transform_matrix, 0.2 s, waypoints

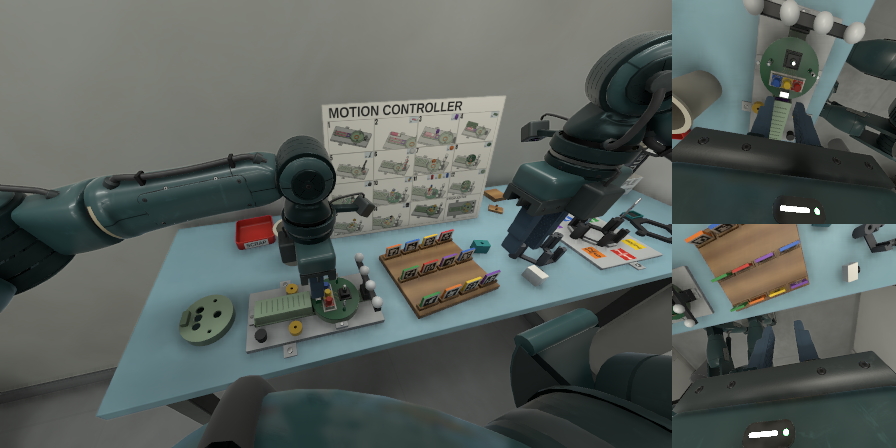R 251 -369 174, -1 -1 -100, -10 -99 1, 28. L 344 -70 85, 0 0 -100, -100 10 0, 28. Base. Head -19 40. Camera 110 -27 413, 72 -25 -64, -32 -95 0
right matrix: 0.995 -0.100 -0.008 0.251 -0.100 -0.995 -0.006 -0.369 -0.007 0.006 -1.000 0.174; gripper: 0.028
left matrix: -0.099 -0.995 0.000 0.344 -0.995 0.099 0.000 -0.070 0.000 0.000 -1.000 0.085; gripper: 0.028
base: 0.000 0.000 0.000
head: -0.329 0.700

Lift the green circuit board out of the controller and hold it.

right matrix: 0.995 -0.101 -0.008 0.251 -0.101 -0.995 -0.005 -0.369 -0.007 0.006 -1.000 0.174
left matrix: -0.100 -0.995 0.001 0.343 -0.995 0.100 -0.001 -0.070 0.001 -0.001 -1.000 0.084
